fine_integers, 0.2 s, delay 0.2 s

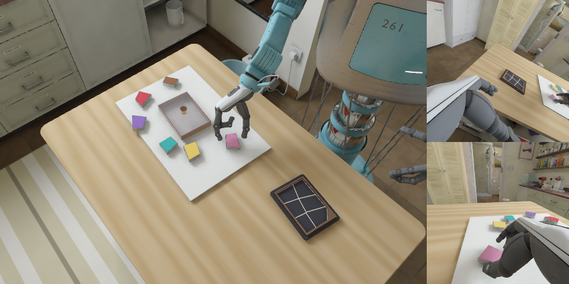R 343 -347 868, 54 26 -80, 44 -90 0, 34, tips 15 13 124, 15 80 125, 6 44 75. L 308 70 939, -21 -85 -49, -93 2 36, 96, tips 15 12 123, 21 -106 124, 4 -106 125. Base. Camera 900 -203 1667, -53 -19 -82, -33 94 0
34302,-34722,86754,-27771,-6375,-9319,3379,1521,1319,12443,1506,8030,12536,589,4367,7451,30774,6957,93904,16363,-13628,5401,9600,1514,1194,12311,2122,-10562,12426,406,-10615,12531,0,0,0

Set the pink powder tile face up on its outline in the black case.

34628,-34605,85735,-27779,-6459,-9274,3408,1530,1259,12443,1509,8053,12537,589,4293,7400,30777,6956,93900,16363,-13627,5400,9600,1513,1192,12311,2123,-10560,12426,406,-10613,12531,1,-4,0
